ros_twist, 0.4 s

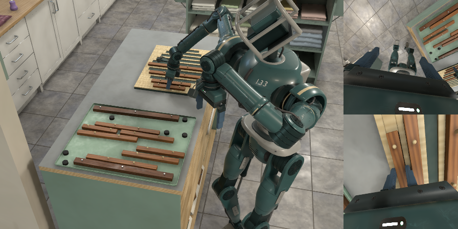R 147 -618 33, 14 -13 -98, -68 -73 0, 25. L 398 123 446, 0 0 -100, 0 -100 0, 110. Base. Camera 1015 972 1297, -38 -68 -63, -87 49 -1

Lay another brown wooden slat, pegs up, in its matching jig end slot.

right_twist: {linear: {x: 0.001, y: -0.001, z: 0.001}, angular: {x: -0.01, y: 0.01, z: 0.00}}
right_gripper: {position: 0.040}
left_twist: {linear: {x: 0.000, y: 0.000, z: 0.000}, angular: {x: 0.00, y: 0.00, z: 0.00}}
left_gripper: {position: 0.110}
cmd_vel: {linear: {x: 0.000, y: 0.000}, angular: {z: 0.000}}
